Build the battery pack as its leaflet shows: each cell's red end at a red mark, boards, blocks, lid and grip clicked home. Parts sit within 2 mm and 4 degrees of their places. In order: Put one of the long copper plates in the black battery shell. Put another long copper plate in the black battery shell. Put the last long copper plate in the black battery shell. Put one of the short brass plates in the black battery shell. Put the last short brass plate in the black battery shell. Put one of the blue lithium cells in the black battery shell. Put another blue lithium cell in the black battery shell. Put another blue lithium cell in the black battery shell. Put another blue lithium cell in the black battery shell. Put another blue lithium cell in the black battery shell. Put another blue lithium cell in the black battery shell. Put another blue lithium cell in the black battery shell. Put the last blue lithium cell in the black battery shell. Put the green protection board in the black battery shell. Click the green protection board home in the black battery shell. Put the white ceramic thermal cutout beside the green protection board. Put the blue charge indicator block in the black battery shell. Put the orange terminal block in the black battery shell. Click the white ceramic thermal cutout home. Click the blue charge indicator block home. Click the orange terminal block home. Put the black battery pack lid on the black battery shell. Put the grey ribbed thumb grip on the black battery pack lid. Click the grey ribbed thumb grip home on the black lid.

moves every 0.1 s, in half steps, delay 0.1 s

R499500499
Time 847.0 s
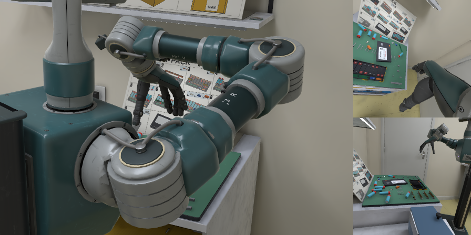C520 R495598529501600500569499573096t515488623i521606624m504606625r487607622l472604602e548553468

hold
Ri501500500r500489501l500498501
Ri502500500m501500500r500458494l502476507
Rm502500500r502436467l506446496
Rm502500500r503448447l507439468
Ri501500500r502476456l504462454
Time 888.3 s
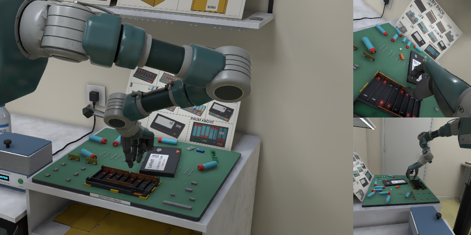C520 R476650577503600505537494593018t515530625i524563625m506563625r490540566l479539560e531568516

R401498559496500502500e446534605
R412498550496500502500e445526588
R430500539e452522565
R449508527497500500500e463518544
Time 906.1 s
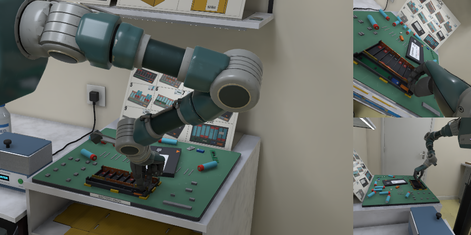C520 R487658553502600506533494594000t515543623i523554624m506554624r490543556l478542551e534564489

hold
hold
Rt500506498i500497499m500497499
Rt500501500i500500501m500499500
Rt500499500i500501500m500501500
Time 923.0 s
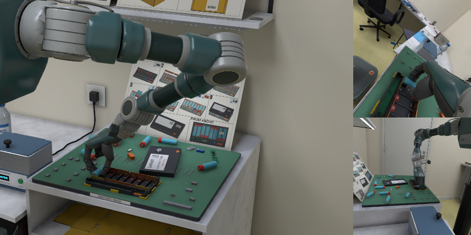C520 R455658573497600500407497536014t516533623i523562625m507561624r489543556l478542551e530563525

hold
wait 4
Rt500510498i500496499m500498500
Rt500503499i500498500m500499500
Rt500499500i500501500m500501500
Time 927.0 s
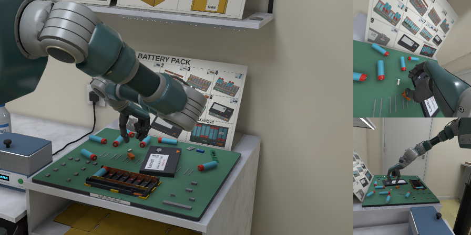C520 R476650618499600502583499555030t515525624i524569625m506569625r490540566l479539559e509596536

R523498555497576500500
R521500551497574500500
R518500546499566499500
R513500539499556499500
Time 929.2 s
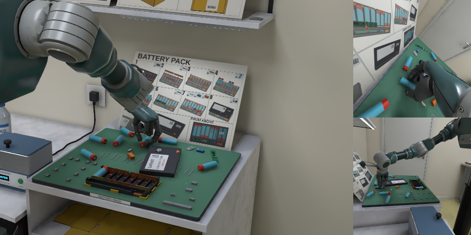C520 R485659637500600500595500470028t515526624i524569626m506568625r490540566l479539559e475594565

Rt500505499i500496499m500498500r500500499l500500499
Rt500509498i499494499m500496499r500500497l501500498
Rt500499501i500499500m500499500r500500501l501500500
Ri500501500l500500501
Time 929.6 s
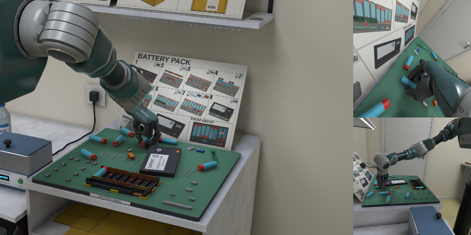C520 R485660637500600500595500470019t516532623i524566625m506566625r490540564l479539558e475594565

Rt500497501i501500500m500500501r500500502
Rt500505498i500496499m500496499r500500499l500500499
Rt501511497i499493499m500494498r500500497l501500497
Rt501512496i499493498m500493497
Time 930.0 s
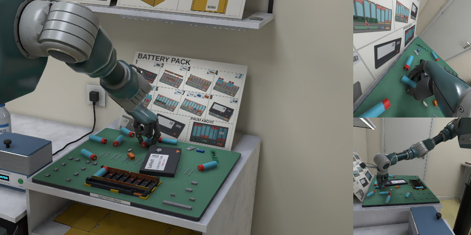C520 R485660637500600500595500470019t515531624i524565625m506566625r490540566l479539559e475594565

Rt501510497r500500497l501501497
Ri499493498m499495498r500500497
Rl500500498
Rr500500497l500500498
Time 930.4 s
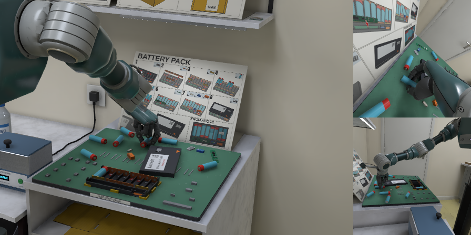C520 R485660637500600500595500470014t516534623i524563625m506563624r490540562l479540555e475594565

Rl500500498
R497498497
R497486497r500501498l500501498e506490508
R499472499
R498456496500494500500
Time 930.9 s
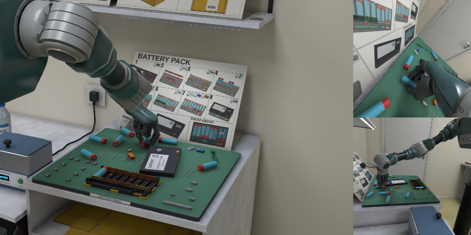C520 R485660637500600500595500470014t516534623i523563625m506563624r491540559l479540553e475594565

R494450489500486500500t500510497r499501498l500501499
R492460476499470499500
R487476464497452500500
R480488453497438500500r500502499
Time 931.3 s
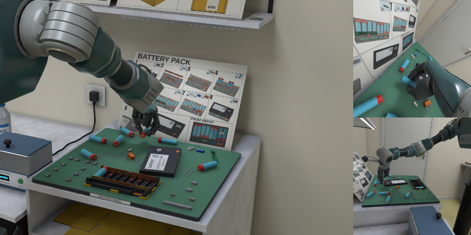C520 R484650635500600500598500482014t515534623i523562625m506563624r490542556l478541551e484594561

R477496447497430500500e575506438
R476500446497428500500e575496438
R477498447497426500500
R476500446496426499500
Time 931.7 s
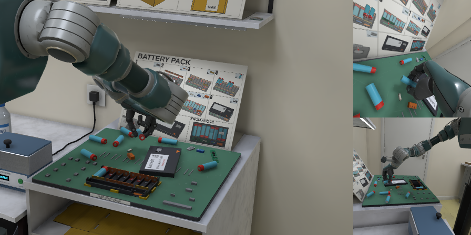C520 R480649624502600498595499532014t515534623i523562625m506563624r490543556l478542551e500596547

R477500445496426499500
R477498445496426499500e560472439
R476498446499426499500e559464440
R476498446499426499500
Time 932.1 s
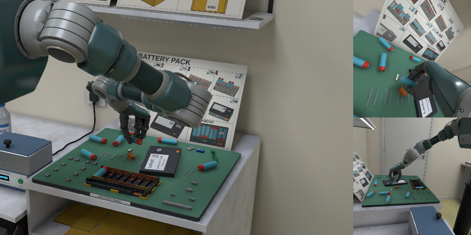C520 R476649612505600496563500578014t515534623i523562625m506563624r490543556l478542551e514592533

R477500445499426499500
R479500446499426499500
R479500446499426499500
R477498447500426497500e534450456
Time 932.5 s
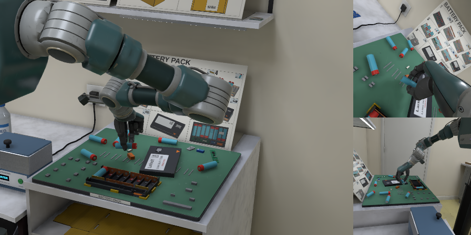C520 R471649600509600499511500599014t515534623i523562625m506563624r490543556l478542551e524585521

R476498446501426499500e531446463
R479498446501426499500
R479500446501426499500
R480500447501428499500
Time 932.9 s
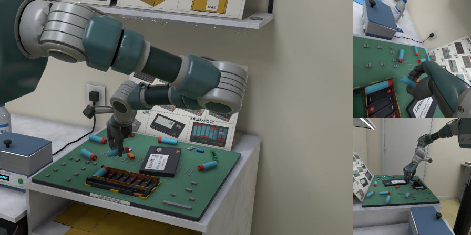C520 R466649588511599505456500590014t515534623i523562625m506563624r490543556l478542551e530574512

R480498450501430499500
R482498457500438500500
R487500464500448500500
R492506474500462500500e501464525
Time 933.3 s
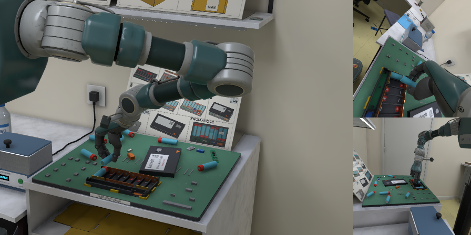C520 R462649577508599511417500556014t515534623i523562625m506563624r490543556l478542551e533564512

R493510483500474500500e499476526
R494512492499486499500e498488520
R494514495499494499500i499493498m500496499e498500511
R497512497e499500507
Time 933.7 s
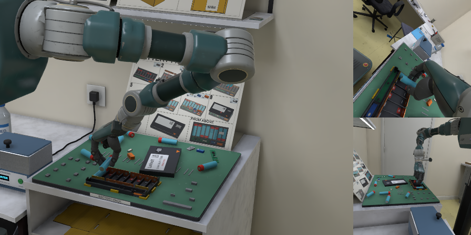C520 R461651573505599513407500537014t515534623i523562625m506563624r490543556l478542551e533559516

R497506497
hold
R496500499
hold
hold
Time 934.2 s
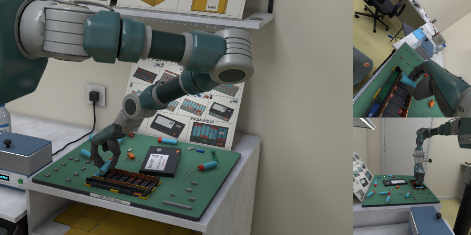C520 R461653572505599512407500536014t515534623i523562625m506563625r490543556l478542551e533559517

hold
R499504501500502503500
R500510503500506506500
R500512500
R497510497499502501500
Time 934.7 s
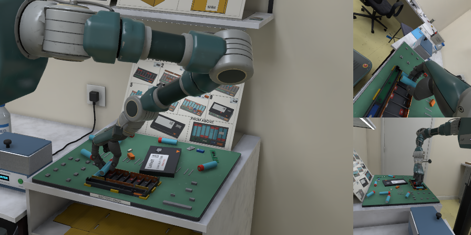C520 R461654573503599512408498539014t515534623i523562625m506563625r490543556l478542551e533560517

R494506495
R494502495497500500500
R496500496496500502500
R497500497495500503500t502511497e499498504
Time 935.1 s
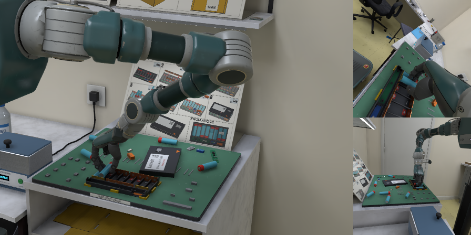C520 R461655572502599510408498539014t515534623i523562625m506563625r490543556l478542551e533560518

R497502500492500503500e497506503
R497504500490500502500
R496502499492498503500
R496500499495498503500
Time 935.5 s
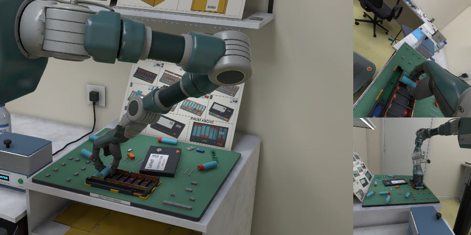C520 R461656572500600504408498539014t515534623i523562625m506563625r490543556l478542551e532561519

R496500499496500502500
hold
hold
Rt502509498i499495499m500497500
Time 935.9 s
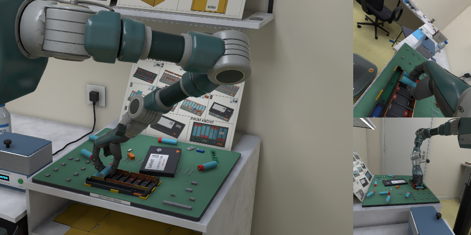C520 R461656572499600502408498539014t515534623i523562625m506563625r490543556l478542551e532561520

Rt501503500i500498500m500499500
Rt500499500i500501500m500501500
hold
Rt500499500i500502500m500502500
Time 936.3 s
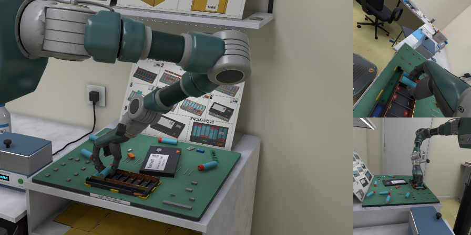C520 R461656572499600502408498539016t514532624i523562625m506564625r490543556l478542551e532561520

Rt500498500i500503500m500503500
Rt500496500i500505500m500505500
Ri500506500m500506500
Ri500506500m500506500
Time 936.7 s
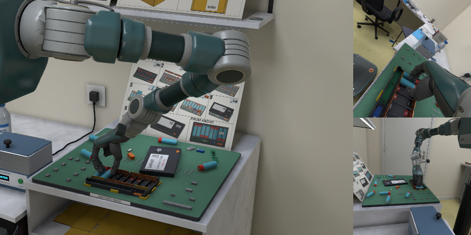C520 R461656572499600502408498539021t514529624i523564624m506566624r490543556l478542551e532561520

Ri501506501
hold
R496498499i501505501m500502501
R496496499
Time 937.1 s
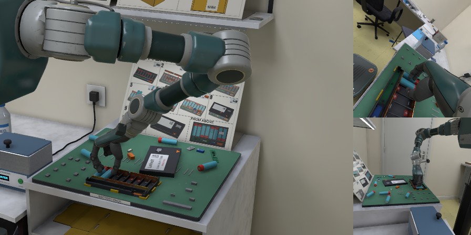C520 R461656572499600502408498539026t514528624i523567624m506570624r490543556l478542551e532560520

R496492499i500505501m500500501
R496484499i500503501m500498500
R499480499t501498500i500499500r500499502l501498502
R499480501501502499500i500497500r500498506l500498505
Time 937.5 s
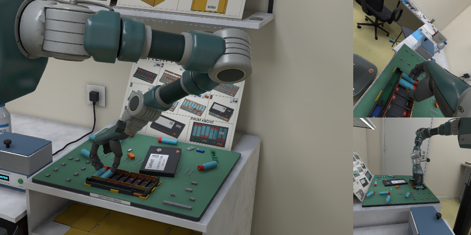C520 R461654572499600502408498539029t514527624i524572625m506570625r490543556l478542551e533560519

R498480509501508499500t501497500r500498504l500499504
R497482521500518500500i500499500r500497504l500499503
R498490547500536500500r500499505l500500502e497512503
R500496572499552499500e492542503
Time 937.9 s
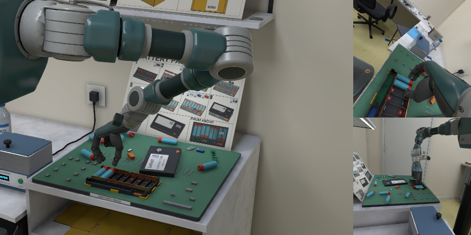C520 R461650576499600502412498548030t515525624i524569625m506569625r490540561l478539556e533558518

R501500589499564499500l501500502e486572498
R502500599500574500500r500500502e478580507
R506498605500578500500r500500501l500500502
R504498609501580499500l500500502
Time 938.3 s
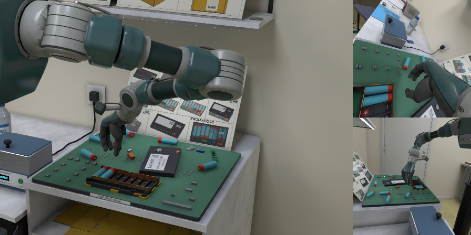C520 R462650596500600501446499584030t515524624i524569625m506569625r490540566l479539558e530571520

R503498610501580499500
R503498607501580499500
R503498607501580499500
R503500607501580499500e421538588
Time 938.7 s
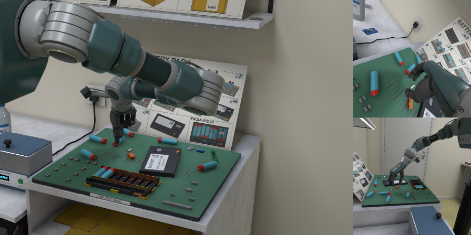C520 R464649620500600500503500600030t515524624i524569625m506569625r490540566l479539560e519584532

R503498605501578499500e414524592
R503496602501576499500e404516592
R501498589499568499500e403508585
R500500575499558499500e409490577
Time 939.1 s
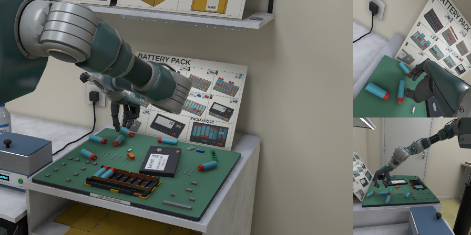C520 R465649643499600501557500582030t515524624i524569625m506569625r490540566l479539560e501591551

R500504557500544497500e425484559
R499506540501530499500
R500512521501518499500
R498516509501508499500
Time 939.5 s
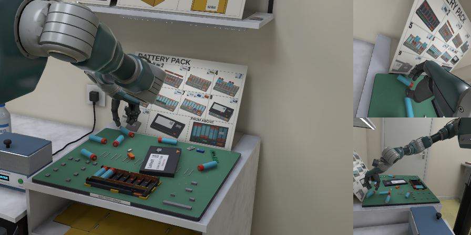C520 R465651654499600500578500562030t515524624i524569625m506569625r490540566l479539560e485589564

R496514502
R497508500
hold
hold
